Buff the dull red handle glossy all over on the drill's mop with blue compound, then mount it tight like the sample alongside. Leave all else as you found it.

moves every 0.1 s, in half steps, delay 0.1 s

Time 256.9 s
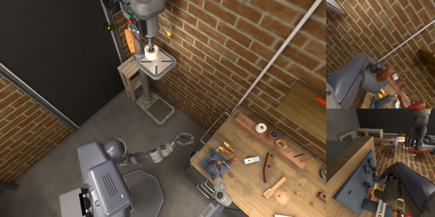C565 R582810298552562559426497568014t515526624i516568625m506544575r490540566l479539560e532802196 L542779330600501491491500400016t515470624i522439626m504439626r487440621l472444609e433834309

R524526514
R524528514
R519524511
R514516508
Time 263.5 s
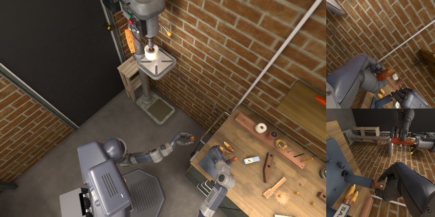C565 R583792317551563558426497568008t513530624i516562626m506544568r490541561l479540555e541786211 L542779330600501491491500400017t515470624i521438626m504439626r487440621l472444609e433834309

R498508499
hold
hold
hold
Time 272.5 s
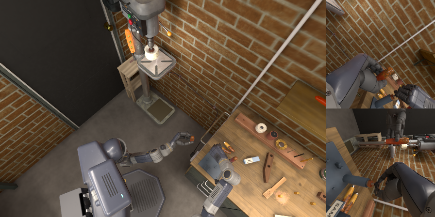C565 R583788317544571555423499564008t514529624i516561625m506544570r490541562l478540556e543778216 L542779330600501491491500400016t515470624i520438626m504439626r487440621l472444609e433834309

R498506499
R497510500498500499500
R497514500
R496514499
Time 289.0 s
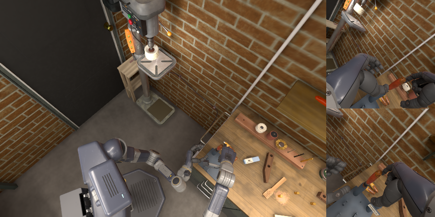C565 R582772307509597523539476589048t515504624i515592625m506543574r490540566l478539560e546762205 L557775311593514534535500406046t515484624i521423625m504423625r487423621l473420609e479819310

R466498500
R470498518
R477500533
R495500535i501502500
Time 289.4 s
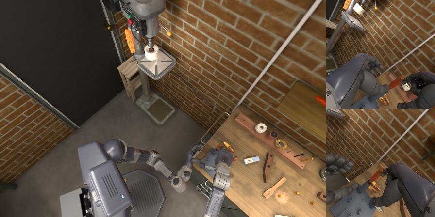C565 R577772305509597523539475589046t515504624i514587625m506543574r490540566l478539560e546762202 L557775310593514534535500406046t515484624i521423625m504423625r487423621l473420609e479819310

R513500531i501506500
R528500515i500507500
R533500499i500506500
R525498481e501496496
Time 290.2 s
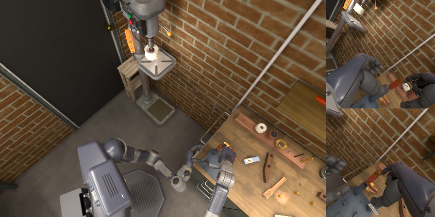C565 R582772306509597522539476589048t515504624i515592625m506543574r490540566l478539560e546762204 L557775311593514534535500406046t515484624i521423625m504423625r487423621l473420609e479819310

R465498505i501497500
R471500521i502498500
R480500535
R502500536i501501500
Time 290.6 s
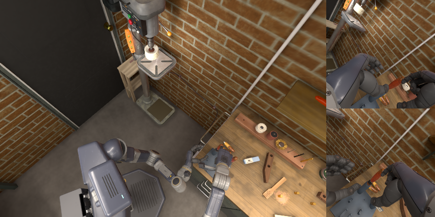C565 R577772306509597523539475589046t515504624i514587625m506543574r490540566l478539560e546762203 L557775310593514534535500406046t515484624i521423625m504423625r487423621l473420609e479819310

R518500527i500506500
R530500509
R532500493i499504500
R522498476
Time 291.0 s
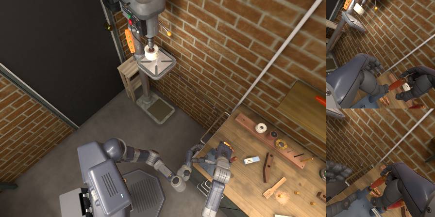C565 R579772312509597522539476589047t515504624i516589625m506543574r490540566l478539560e546761208 L557775311593514534535500406046t515484624i521423625m504423625r487423621l473420609e479819310

R506498467i499500500
R486498471i500498500
R473498479e498500474
R467498494
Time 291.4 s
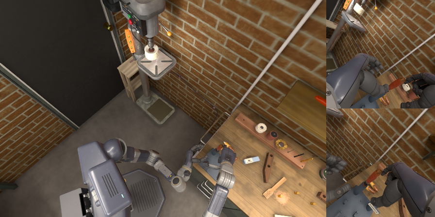C565 R582772306509597523539476589048t515504624i514591625m506543574r490540566l478539560e546763204 L557775311593514534535500406046t515484624i521423625m504423625r487423621l473420609e479819310

R464498509i501499500
R460498518
R463500518
R478500511
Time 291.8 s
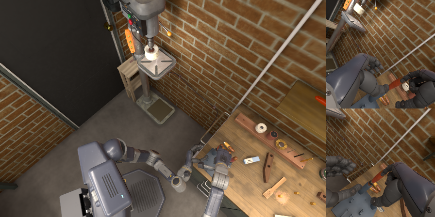C565 R575772306509597523539475589047t515504624i515589625m506543574r490540566l478539560e546762202 L557775311593514534535500406046t515484624i521423625m504423625r487423621l473420609e479819310

hold
hold
hold
R497488500
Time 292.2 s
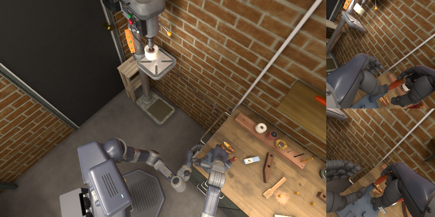C565 R573772307509597522539476589047t515504624i515589625m506543574r490540566l478539560e546762203 L557775311593514534535500406046t515484624i521423625m504423625r487423621l473420609e479819310

R497474498
R500460486501500498500 L502498501
R506450470505500496500e498482479 L510500502e500502490
R512448452511500495500e494492459 L533504509e503500482
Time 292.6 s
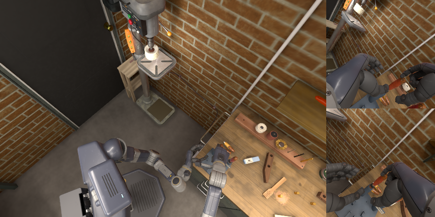C565 R573768306510597523539475589047t515504624i515589625m506543574r490540566l478539560e546760203 L557775311593514534535500406046t515484624i521423625m504423625r487423621l473420609e479818310

R514454439513500495500e494502449 L555508512
R512468448510500497500e492512460 L573508517
R509480467507500497500e495508479 L583510521t500495500i500504500m500504500r500504500l500503500
R502490487 L573510522i500505500m500505500r500505500
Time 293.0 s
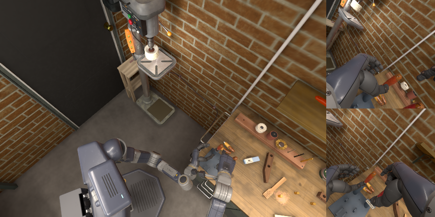C565 R576758295513594530538467586047t515504624i515589625m506543574r490540566l478539560e545760193 L569777313593514535535500406046t515484624i521423625m504423625r487423621l473420609e482817308

L553506518t500495500i500505500m500505500l500504500
L532504513t500496500i500505500m500505500r500504500l500504500
L519500508t500496500i500505500m500505500r500504500l500504500
L508500503t500496500i500505500m500505500r500504500l500504500
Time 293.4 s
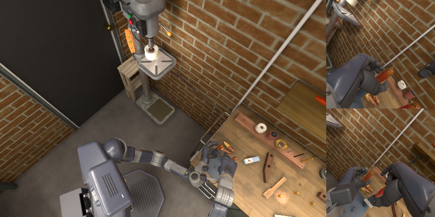C565 R577757294513594532538466586047t515504624i515589625m506543574r490540566l478539560e544760191 L582779317593514535535500406034t515478624i521429625m504429625r487428621l473425609e487811308

Lt500496500i500505500m500505500r500504500l500504500
L497498500t500496500i500505500m500505500r500504500l500504500
Lt500496500i500505500m500506500r500504500l500505500
Lt500495500i500505500m500506500r500504500l500505500
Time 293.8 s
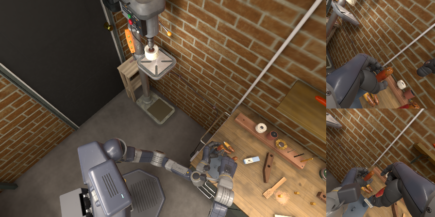C565 R577757294513594532538466586047t515504624i515589625m506543574r490540566l478539560e544760191 L583779318593514534535500406023t515473624i521435625m504435626r487434621l473430609e488811308

L497498500t499500500i500505500m500500499r500504500l500505500
Lt500499500i500502500m500502499r500505500l500506500
Lt501485496i499507498m500506498r500507500l500508500
Lt503470489i499513495m500510497r501503499
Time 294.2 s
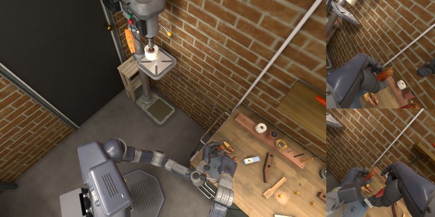C565 R577757294513594532538466586047t515504624i515589625m506543574r490540566l478539560e544760191 L583779318593514534535500406020t515473625i521439626m504437626r487438622l473437610e488811308

Lt505461482i499519492m500512495r501506498
Lt504463483
Li498520491m501513494l500501500
Lr501507497
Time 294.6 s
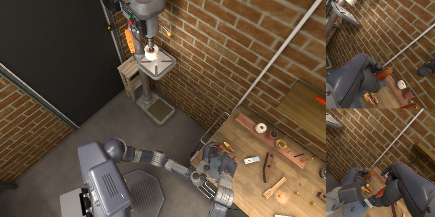C565 R577757294513594532538466586047t515504624i515589625m506543574r490540566l478539560e544760191 L583779318593514535535500406014t516468624i522440625m504438626r487438622l473443610e488811308

L497498500498506499500
L497500500498512499500
L496500502500522500500
L497500505500530500500
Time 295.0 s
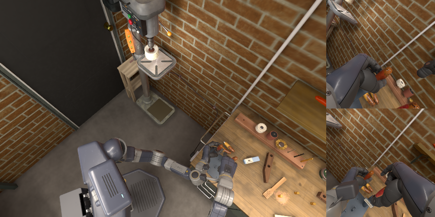C565 R577757294513594532538466586047t515504624i515589625m506543574r490540566l478539560e544760191 L584779318594514530531500405014t515468624i518440625m504438626r487438622l473443610e487812309

L497502505498534499500
L498502503498536499500
L498502503497538500500
L497502505499538502500
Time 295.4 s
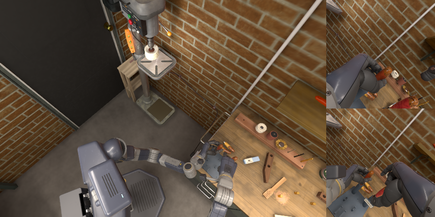C565 R577757294513594532538466586047t515504624i515589625m506543574r490540566l478539560e544760191 L584779318599514507507501400014t515468624i518440625m504438626r487438621l473443610e479818315

L498502503500538500500
L499502504498536499500
L499502504497536500500
L499502504499538502500e478504538
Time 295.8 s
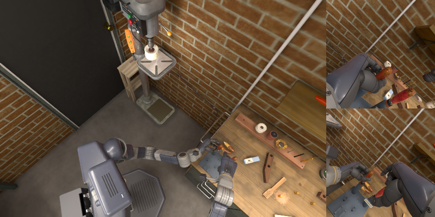C565 R577757294513594532538466586047t515504624i515589625m506543574r490540566l478539560e544760191 L584779318597514479479501402013t515468624i518440625m504439626r488438621l473443610e471822320

L499502504499538502500
L499502504497536500500t504467485r500506498
L498502503498532499500
L499502502500526500500t503474490i501516494m500510496r500505498
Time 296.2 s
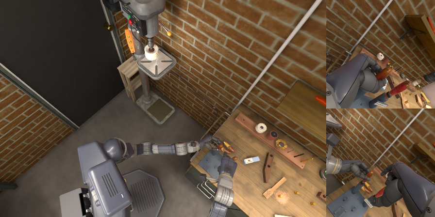C565 R577757294513594532538466586047t515504624i515589625m506543574r490540566l478539560e544760191 L584779318587514453453500412013t515468624i518440625m504439626r487438621l473443610e467823328

L499502502499516502500t501491498i501505499m500504499r501502500
Lt500501500i500499500m500499500r501499500l500499500
L497500500499502502500t500502500i499498500m500498500r501498500l500497500
Lt500502499i499497499m500497499r500497500l500496500
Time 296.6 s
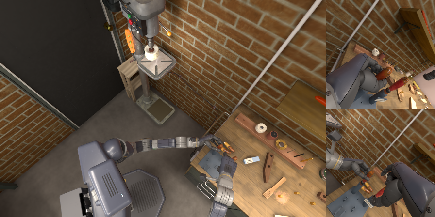C565 R577757294513594532538466586047t515504624i515589625m506543574r490540566l478539560e544760191 L584779318581514442442501419016t515470624i519439626m504438626r487437622l473443610e466822333

Lt500503500i499497500m500496500r500496500l500495500
L497500500t500511500i501487500m500489500r500489500l500484500
Lt500509501i502489501r500491500
Li503493500m500494499l500488499
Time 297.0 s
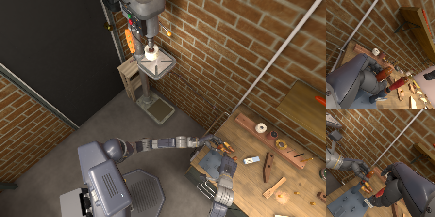C565 R577757294513594532538466586047t515504624i515589625m506543574r490540566l478539560e544760191 L584779318580514442441500419027t515474624i518433625m504432626r488431622l472435610e466821333

hold
Ll500498500
hold
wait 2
L498498499500494500500
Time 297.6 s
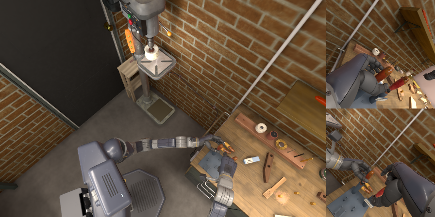C565 R577757294513594532538466586047t515504624i515589625m506543574r490540566l478539560e544760192 L583779318580514442442500419040t515481625i521426625m504426625r488425622l472423609e466821333

L498498499500488500500
L496500495500478500500
L496500495500470500500
L496498495500466500500
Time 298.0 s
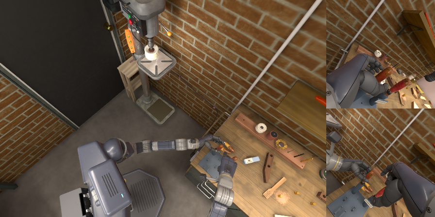C565 R577757294513594532538466586047t515504624i515589625m506543574r490540566l478539560e544760192 L584779318585514450449500414040t515481625i521426625m504426625r488425622l472423609e466823329

L496498495500464500500
L496500495500462500500
L498498496501462498500e527490475
L498496496501462498500
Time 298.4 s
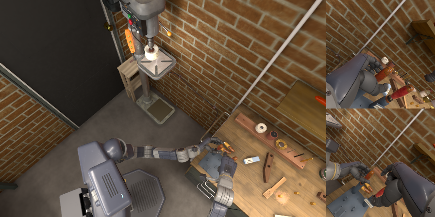C565 R577757294513594532538466586047t515504624i515589625m506543574r490540566l478539560e544760192 L584780318595515474474499404040t515481625i521426625m504426625r488425622l472423609e470823320

L498498496500462500500
L498498496500464500500
L498498496500464500500t500495500i500504500m500504500r500504500l500503500
L497498498500468500500t500494500i500505500r500505500l500504500
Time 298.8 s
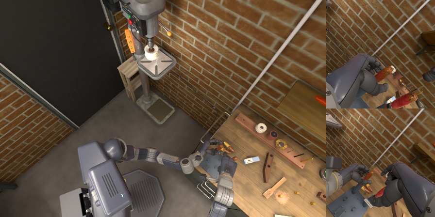C565 R577757294513594532538466586047t515504624i515589625m506543574r490540566l478539560e544760192 L584779318599514501501500400040t515481625i521426625m504426625r488425622l472423609e477820315

L497496498500476500500i500505500m500504500r500505500l500504500
L496496499500484500500t500495500i500505500m500504500r500505500l500504500
L496498499t500496500i500505500m500504500r500505500l500505500
Lt500495500i500505500m500504500r500505500l500505500
